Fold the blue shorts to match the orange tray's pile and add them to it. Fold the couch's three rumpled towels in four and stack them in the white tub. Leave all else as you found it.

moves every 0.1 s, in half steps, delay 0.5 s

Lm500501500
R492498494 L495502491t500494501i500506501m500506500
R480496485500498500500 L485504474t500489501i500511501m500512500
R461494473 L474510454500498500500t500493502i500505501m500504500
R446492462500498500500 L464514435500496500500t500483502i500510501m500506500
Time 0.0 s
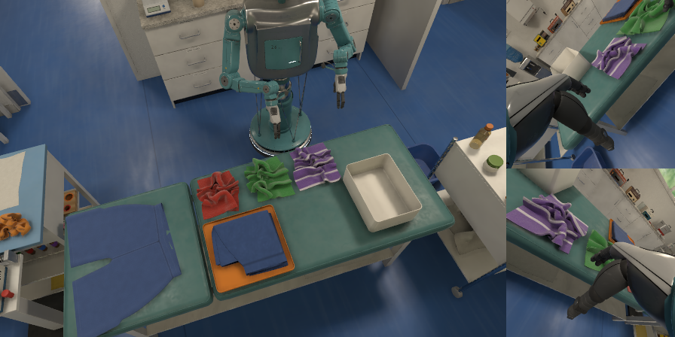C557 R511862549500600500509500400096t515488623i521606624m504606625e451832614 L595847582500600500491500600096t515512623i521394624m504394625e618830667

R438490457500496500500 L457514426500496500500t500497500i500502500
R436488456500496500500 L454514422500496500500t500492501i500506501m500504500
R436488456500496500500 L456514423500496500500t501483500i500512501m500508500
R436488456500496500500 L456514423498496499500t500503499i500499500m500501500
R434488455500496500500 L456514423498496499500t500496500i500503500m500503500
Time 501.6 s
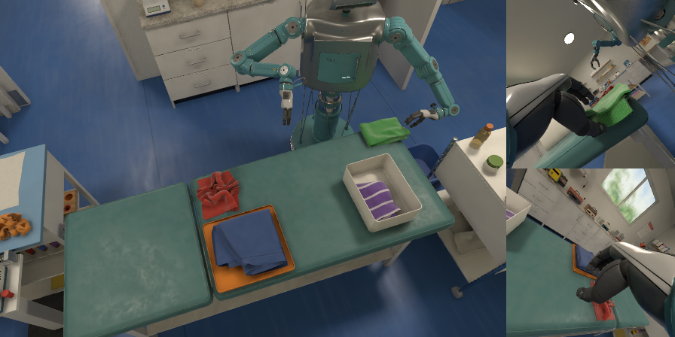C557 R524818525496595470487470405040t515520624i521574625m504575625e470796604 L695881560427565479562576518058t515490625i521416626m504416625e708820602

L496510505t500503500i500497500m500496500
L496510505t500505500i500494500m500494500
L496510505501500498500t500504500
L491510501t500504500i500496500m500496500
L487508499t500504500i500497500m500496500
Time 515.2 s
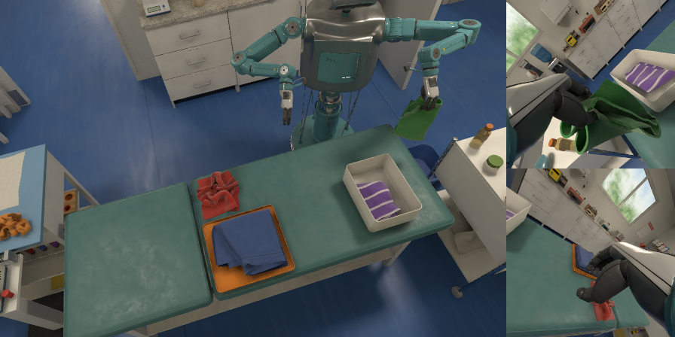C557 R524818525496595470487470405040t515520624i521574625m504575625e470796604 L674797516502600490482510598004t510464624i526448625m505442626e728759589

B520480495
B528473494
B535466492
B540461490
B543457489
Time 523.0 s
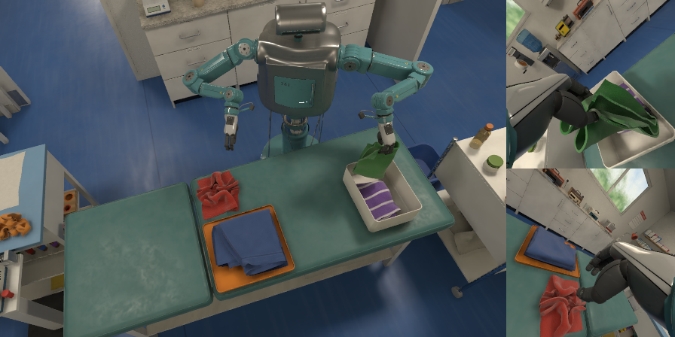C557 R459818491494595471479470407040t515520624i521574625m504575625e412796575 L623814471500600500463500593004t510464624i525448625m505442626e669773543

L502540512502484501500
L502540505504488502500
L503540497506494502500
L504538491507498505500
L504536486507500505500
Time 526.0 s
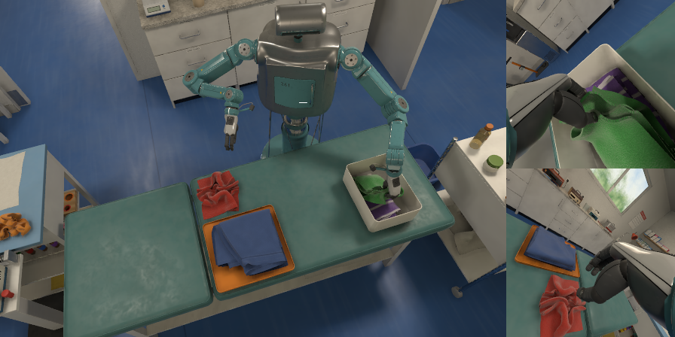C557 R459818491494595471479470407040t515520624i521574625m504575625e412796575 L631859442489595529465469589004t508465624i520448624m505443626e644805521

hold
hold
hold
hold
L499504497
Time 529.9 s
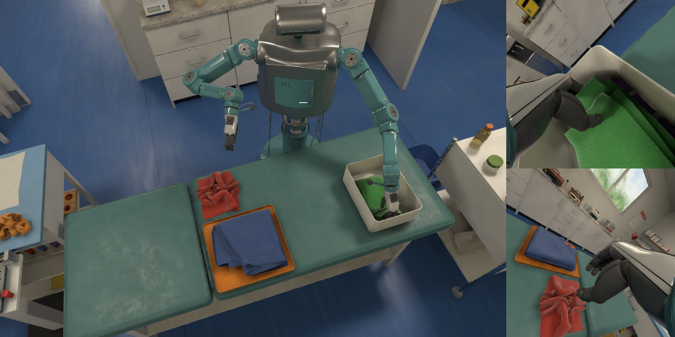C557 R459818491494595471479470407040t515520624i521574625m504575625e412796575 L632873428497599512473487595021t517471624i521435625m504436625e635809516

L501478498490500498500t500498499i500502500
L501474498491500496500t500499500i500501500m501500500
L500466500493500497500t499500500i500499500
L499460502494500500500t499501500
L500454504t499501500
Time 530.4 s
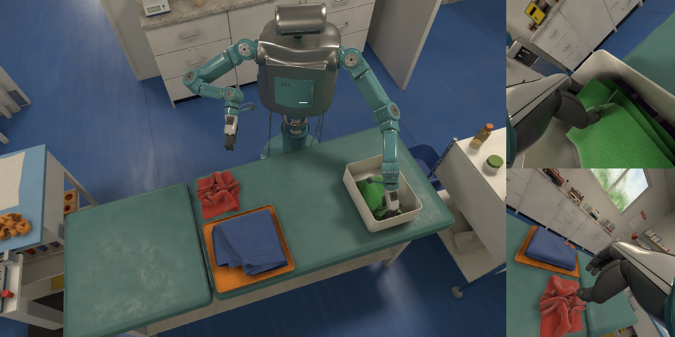C557 R459818491494595471479470407040t515520624i521574625m504575625e412796575 L632870427498600506473494596010t516464623i521439624m504438624e638810519

L498446504
L497436507t500501501i500499501m499499501
L493430517t500504501i500497501m499497501e528472505
L493424527t500507501i500495501m500494501
L491418537t500503500i500498500m500498500
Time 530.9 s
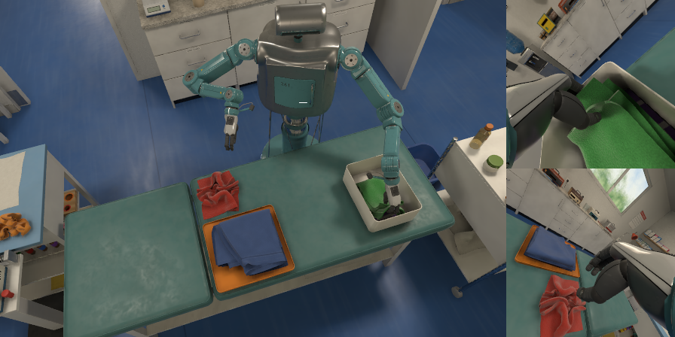C557 R459818491494595471479470407040t515520624i521574625m504575625e412796575 L632861427500600499473501596014t515467624i521438625m505438625e642808522

L486418548t500507500i500494500m500494500
L483422556t500501500i500499500m500499500
L485436552t500506500i500494500m500494500
L488454545t500501500i500499500m500499500
L492472529t500507500i500493500m500494500
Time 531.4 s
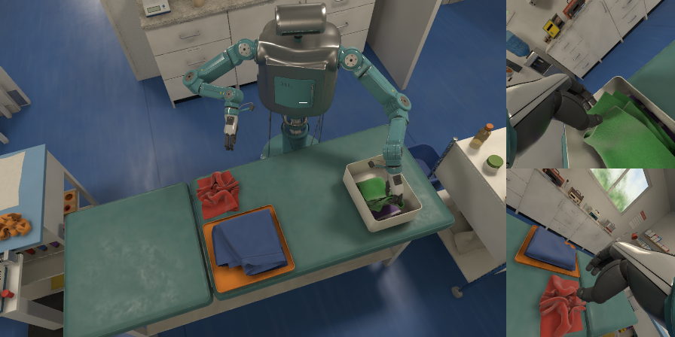C557 R459818491494595471479470407040t515520624i521574625m504575625e412796575 L630842433500600499473501596024t515473625i521434626m504433626e650801525

L495484517m500495500
hold
L499498502
hold
hold
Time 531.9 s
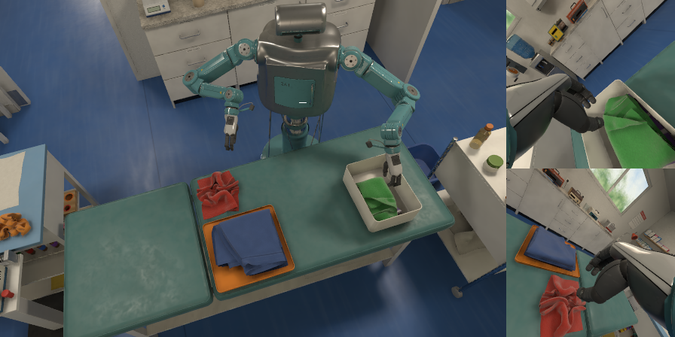C557 R459818491494595471479470407040t515520624i521574625m504575625e412796575 L627827444500600499473501596034t515478625i521428626m504428626e657794530

hold
L498510504498500499500t500493500i500506500m500506500
L495520507496500498500
L492530510493500497500t500493500i500506500m500506500
L491538511491500496500t500495500i500506500m500506500
L490542513489500495500t500495500i500506500m500506500
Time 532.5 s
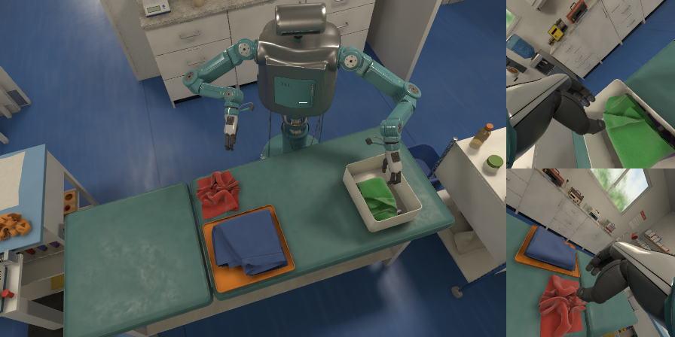C557 R459818491494595471479470407040t515520624i521574625m504575625e412796575 L627826445500600499473500596043t515482625i521424626m504424626e658794530

L492544514488498497500t500495500i500506500m500506500
L490544513488500497500t500495500i500506500m500506500
L490544513489500495500t500495500i500506500m500506500
L490544513491500496500t500495500i500506500m500506500
L490544513490500498500t500495500i500506500m500506500
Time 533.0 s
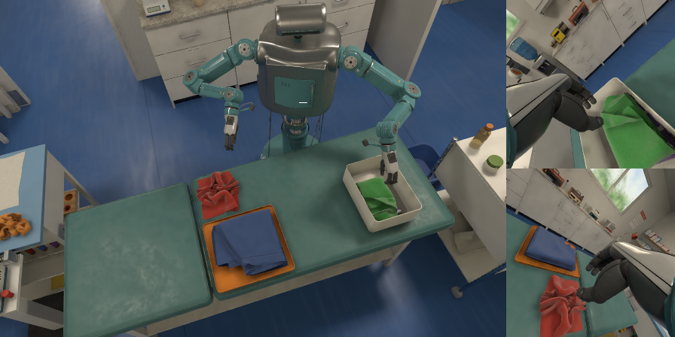C557 R459818491494595471479470407040t515520624i521574625m504575625e412796575 L625832447502600495473505596028t515474625i521431626m504431626e659796533

L490542513488500497500t500495500i500507500m500506500e497516518
L490544513488500497500t500495499i500507499m500506499
L489544515491500496500t500494499m500505499
L489544515493500497500t500495500
L490544513490500498500m500502500
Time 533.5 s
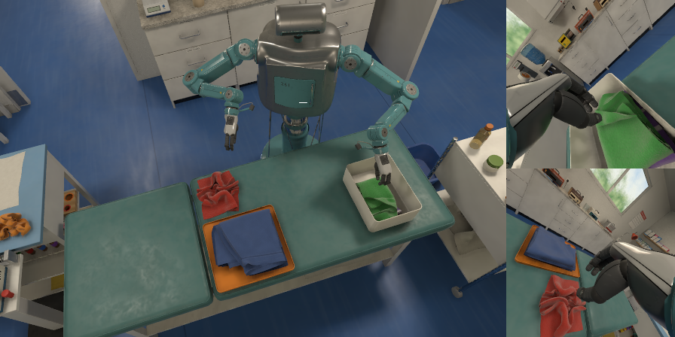C557 R459818491494595471479470407040t515520624i521574625m504575625e412796575 L623844450505599484473517595010t515466625i521441626m504442626e659801540

L491544511490500498500t500500499
L492546510491500496500t501492497i499507498m500503499
L492546503493500497500t502481492i498514495m501506497
L494546498494500498500t502478491i498516493m501507496
L498544490496500498500t502487495i499510496m500503498
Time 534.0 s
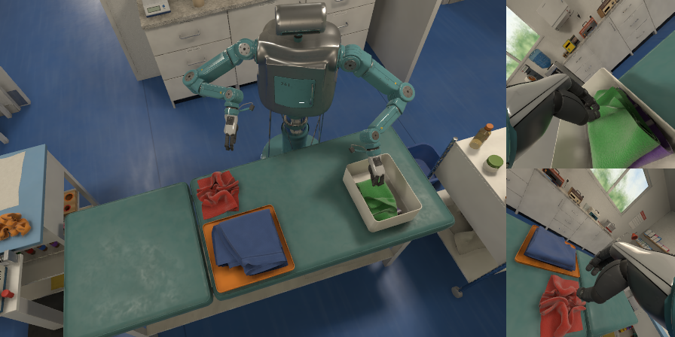C557 R459818491494595471479470407040t515520624i521574625m504575625e412796575 L620855454508596475473526593000t515460625i522448625m504449625e657807545

L504530480t501497499i500504499m499500500e484516491
L508514466497500501500t501500499i501501499m499499500e489506480
L510504456i500502499
L511502457
L511502457
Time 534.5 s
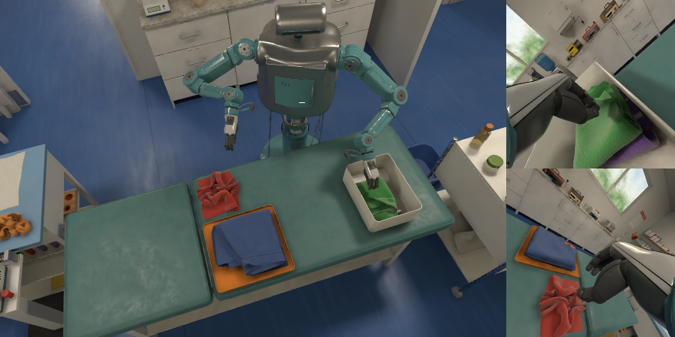C557 R459818491494595471479470407040t515520624i521574625m504575625e412796575 L618867454510594469474533591000t514457623i521450625m505452624e651816549

L511500457t502486495i499507497m501504499
L510500461t504474489i498514493m501508497
L509500467t505469485i498518490m501510495
L506500476i498517490
L505500483
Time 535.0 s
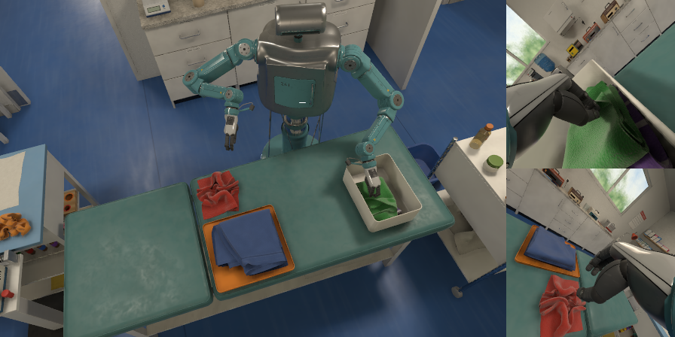C557 R459818491494595471479470407040t515520624i521574625m504575625e412796575 L620871445510594467474534590000t514461624i521452625m504451624e648817542

Li498518490
L502500496m503508495
Lt507474487
hold
hold
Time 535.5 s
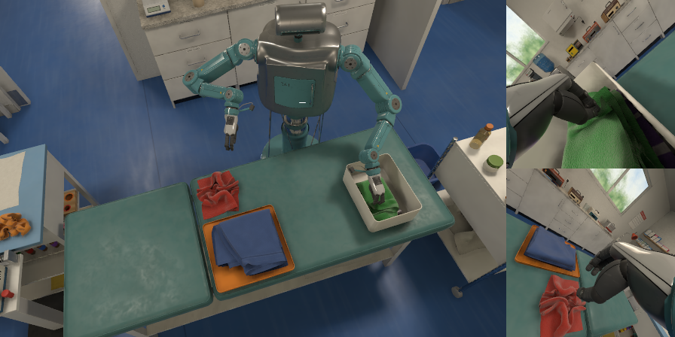C557 R459818491494595471479470407040t515520624i521574625m504575625e412796575 L623871436510594467474534590000t512455622i521452624m502453624e645818537

hold
hold
L500502500
hold
L501504498
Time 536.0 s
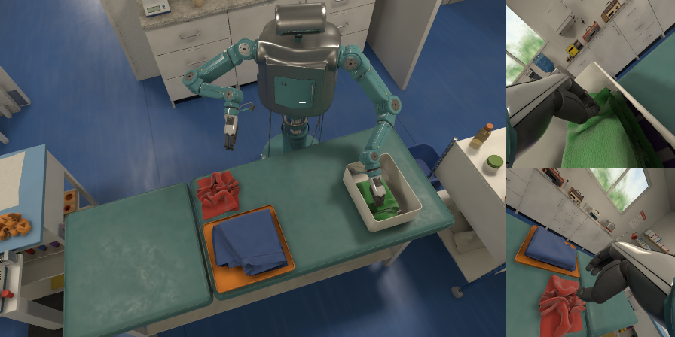C557 R459818491494595471479470407040t515520624i521574625m504575625e412796575 L623871435510594467474534590000t515454622i522451625m508450625e645818537

L500504494
L501502492
L504502491
L505502489
L504502486
L502502484
L504502484
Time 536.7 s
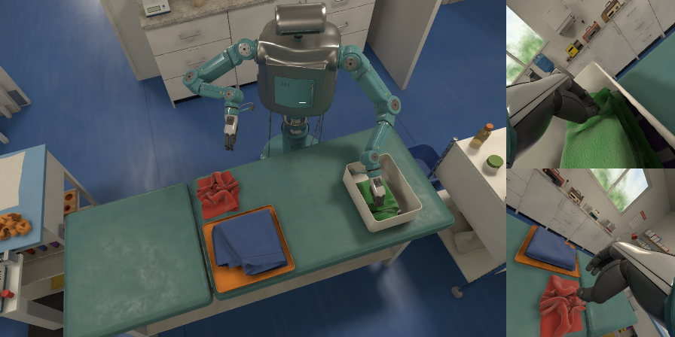C557 R459818491494595471479470407040t515520624i521574625m504575625e412796575 L623872435510594467474534590000t515454622i522450625m508450625e644818537

L504502484
L504504484
L502504484
L504502484
L504502484
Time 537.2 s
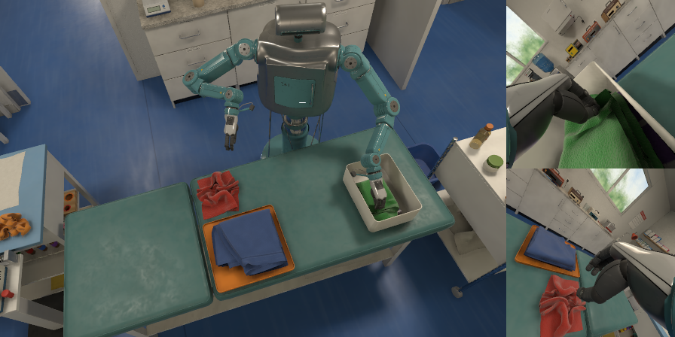C557 R459818491494595471479470407040t515520624i521574625m504575625e412796575 L624872432510594467474534590000t515454622i522450625m508450625e642818535

L505502483
L505502483
L504502484
L504502486
L503504488
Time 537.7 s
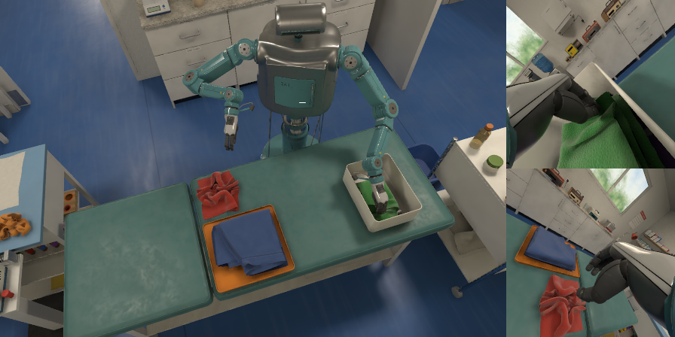C557 R459818491494595471479470407040t515520624i521574625m504575625e412796575 L625873427510594467474534590000t515454623i522450625m508450625e640818531

L503502488
L503502488
L501502492
L502502494
hold
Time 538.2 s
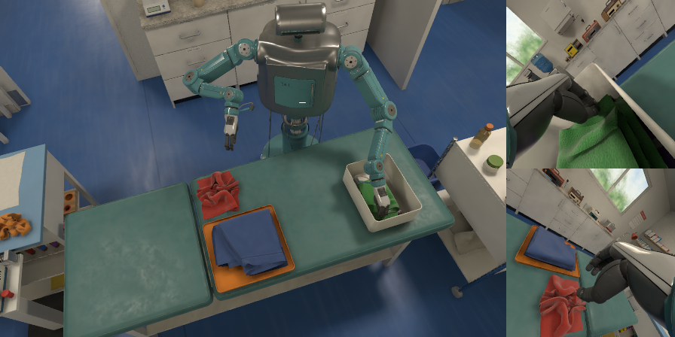C557 R459818491494595471479470407040t515520624i521574625m504575625e412796575 L626874423510594467474534590000t515454623i522450625m508450625e637818528

hold
hold
hold
L499492502
L499482502
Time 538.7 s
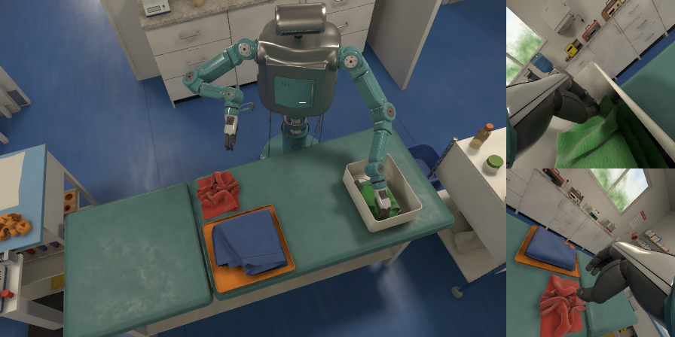C557 R459818491494595471479470407040t515520624i521574625m504575625e412796575 L627874421510594467474534590000t515454623i522450625m508450625e636818526

L498472504
L497468507
L495472513
L492480518
L492486525
L489488530t504475486m497509495
L488494534t503481490i498515493m496506496
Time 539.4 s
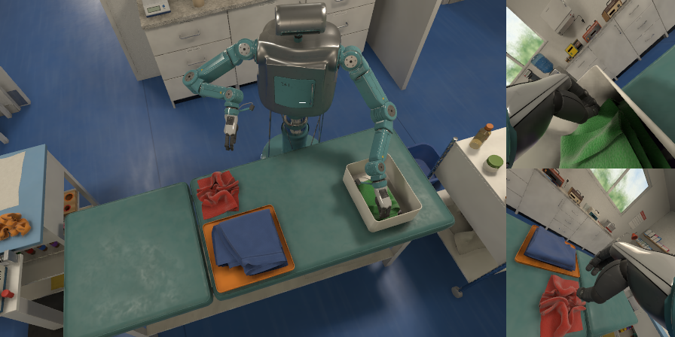C557 R459818491494595471479470407040t515520624i521574625m504575625e412796575 L626870421510594467474534590000t515454623i522450625m508450625e639816527

L488498534t502489494i499509496m497503498
L489508532t502498498i501504499m499500500
L490518528t501504500i502500500m500498501
L493524517t500504500i500499500
L496524509i500499500
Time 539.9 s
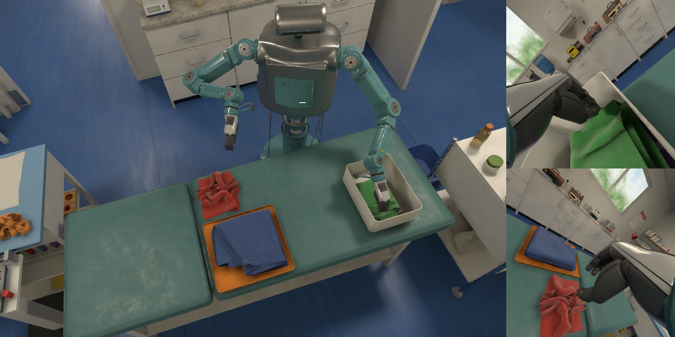C557 R459818491494595471479470407040t515520624i521574625m504575625e412796575 L624865428510594467474534590000t514454622i521451625m506450625e643816532

L498520504
L499516502
Lt502489497i499508497m501505498
Lt504478491i497516493m501509496
Lt505473487i497519490m501511494
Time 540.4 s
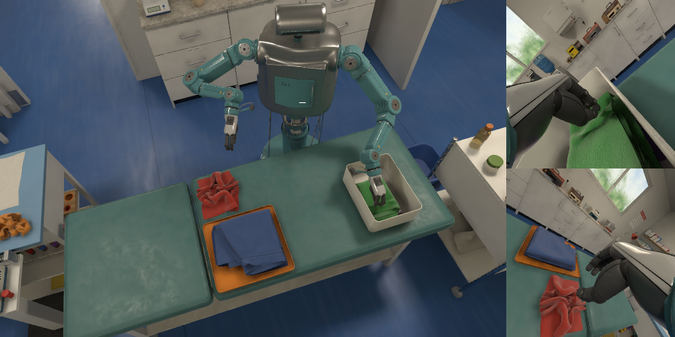C557 R459818491494595471479470407040t515520624i521574625m504575625e412796575 L622868434510594467474534590000t513457622i522450625m503449626e644818537

hold
Lt507476488i501519490
Li500517491
Li500517491
L501502498t508477488m503511494
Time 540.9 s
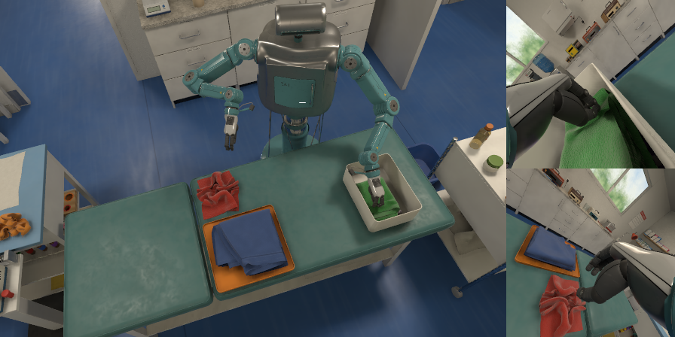C557 R459818491494595471479470407040t515520624i521574625m504575625e412796575 L622871435510594467474534590000t512454621i520451625m503450625e643819537

L503502499
L502504501
hold
L500504500
L500504500
L500504500
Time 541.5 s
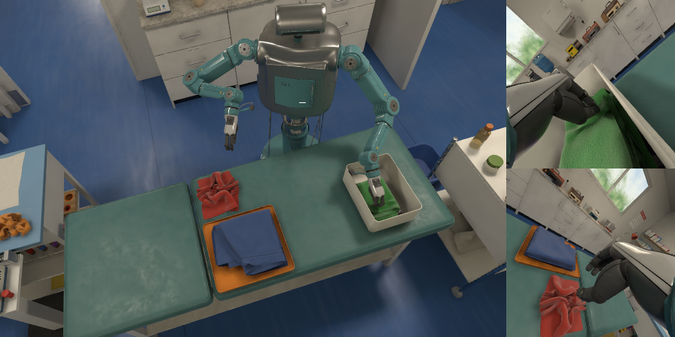C557 R459818491494595471479470407040t515520624i521574625m504575625e412796575 L622871434510594467474534590000t511452621i520454624m502450625e643819537

L500504500
L500504500
L500504500
L501504498
L502504496
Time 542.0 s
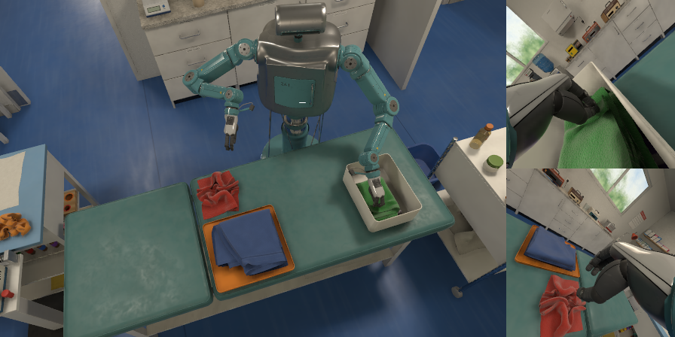C557 R459818491494595471479470407040t515520624i521574625m504575625e412796575 L622872435510594467474534590000t511452621i520454624m502450625e643819537

L502504494
L501502492
L502502490
L503502488
L503502488
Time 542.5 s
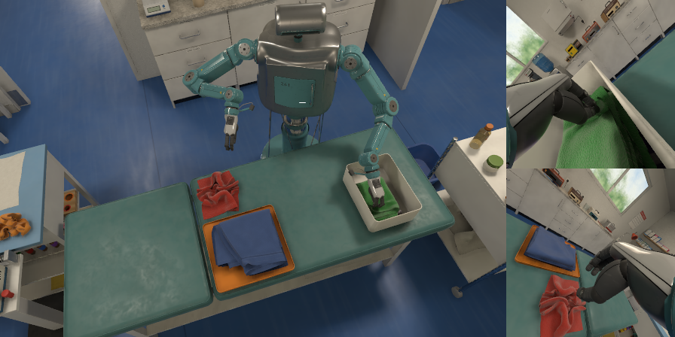C557 R459818491494595471479470407040t515520624i521574625m504575625e412796575 L622873434510594467474534590000t511452621i520454624m502450625e642820537

L503502488
L504504486
L504504486
L504502486
L505502487
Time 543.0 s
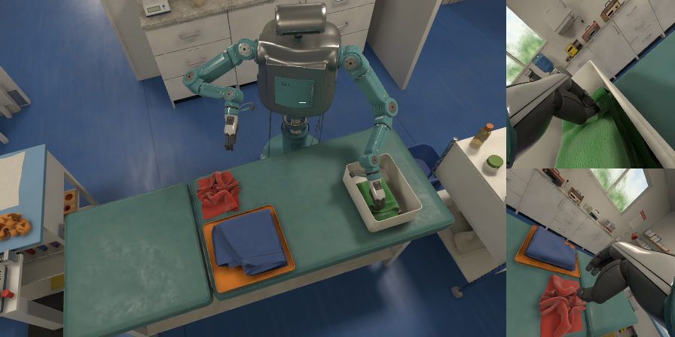C557 R459818491494595471479470407040t515520624i521574625m504575625e412796575 L623874432510594467474534590000t511452621i520454624m502450625e641820535

L505502487
L504502486
L503502488
hold
hold
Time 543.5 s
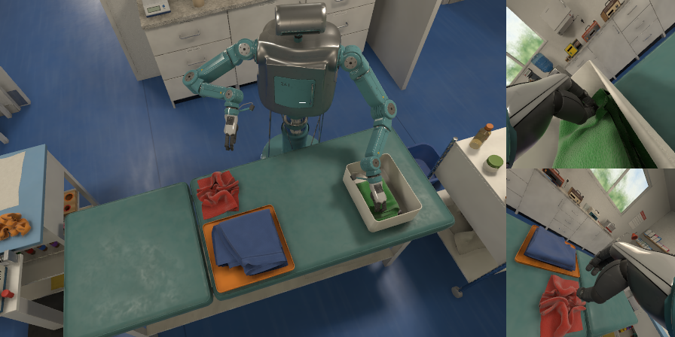C557 R459818491494595471479470407040t515520624i521574625m504575625e412796575 L624875428510594467474534590000t511452621i520454624m502450625e639820532

hold
L501494498507500503500t506483493i499513494m503508496
L502486496517500505500t507480491i499514493m503509495
L502482496526500506500t506487494i499509495m503506496
L502480496531500509500t504499500i500500499m501501498
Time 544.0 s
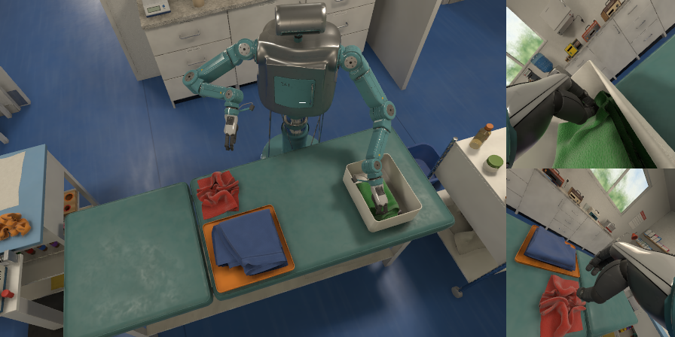C557 R459818491494595471479470407040t515520624i521574625m504575625e412796575 L624875426510594467474534590000t511452621i520454624m502450625e638820531

L501480498533500509500t504513502i501486502m501491500
L502480501531500509500t504509503i501494501m500497499
L500484504530500511500t503514503i500491501m500493500
L498486506530500511500t501506502i500498500m501498500
L495490507528500510500t500509501i500493500m501492500
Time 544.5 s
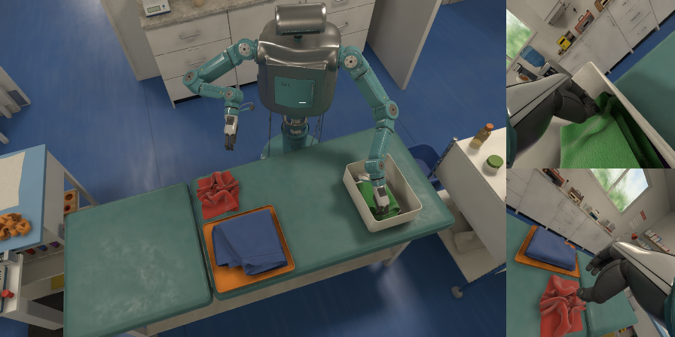C557 R459818491494595471479470407040t515520624i521574625m504575625e412796575 L624872426505598483473518595000t511452621i520451624m503448626e639814525

L497498507524500506500t500502500i500498500m500498500
L500506504516500504500t500506500i500494500m500494500
L498512504510500502500t500506500i500494500m500495500
L499516502
L500518500502500501500t500503500
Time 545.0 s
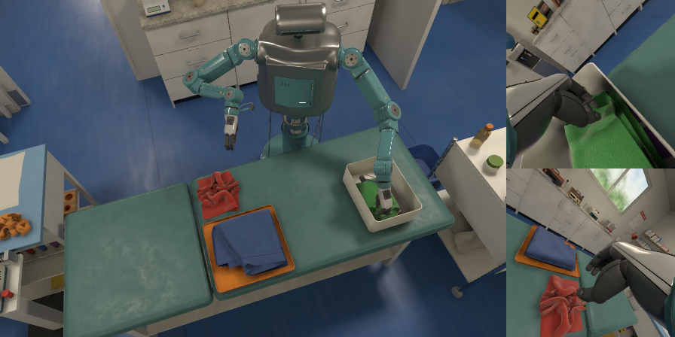C557 R459818491494595471479470407040t515520624i521574625m504575625e412796575 L624868428497599511473489596011t515466625i521440626m504440625e637808517

L500516500
L500514500
L500510500
L500508500
hold
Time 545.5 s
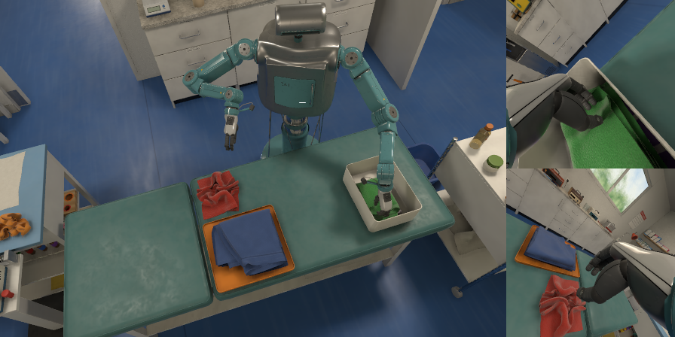C557 R459818491494595471479470407040t515520624i521574625m504575625e412796575 L623871429495598519473480594025t515473625i521433626m504433625e633808514

hold
hold
L502490501494500498500t500498500i500502500m500502500
L500482504487500495500t500496500i500504500m500503500
L498476510479500493500t501493499i500504499m500501500
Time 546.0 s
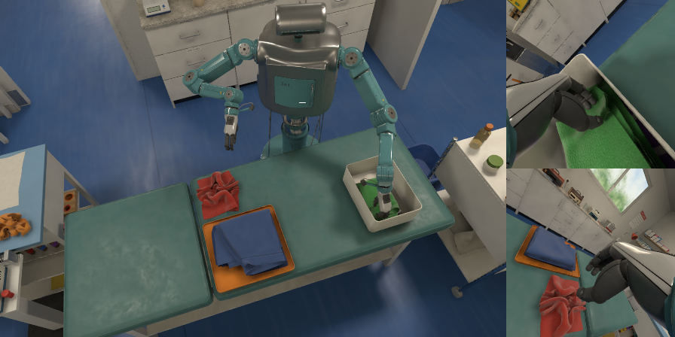C557 R459818491494595471479470407040t515520624i521574625m504575625e412796575 L623873429494598519473480594026t515474625i521432626m504433625e632808514

L496476516473500493500t502483495i500511497m500505498
L492480525471500492500t503473490i499517494m500509497
L491486533473500493500t499499501i500502501m500504500e542504550
L489498537474500494500i500497503m500502502e536506550
L488508538477500493500t499508504i501499502m500501502e526512548
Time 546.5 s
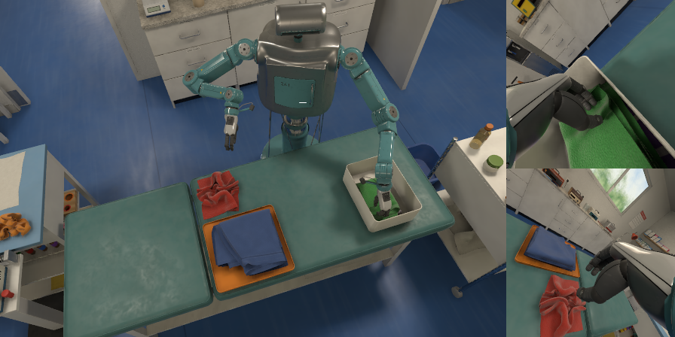C557 R459818491494595471479470407040t515520624i521574625m504575625e412796575 L623870430498599511472489596020t515470625i521436625m504435625e637809518

L487518536479500493500t500500501i500504500m500504500e515516543
L489522532483500495500t500496501i500506500m500505500
L493526523488500497500t500496500i500505500m500505500
L496528514t500496500i500505500m500505500
L501524503498500499500t500496499i500503499m500501500
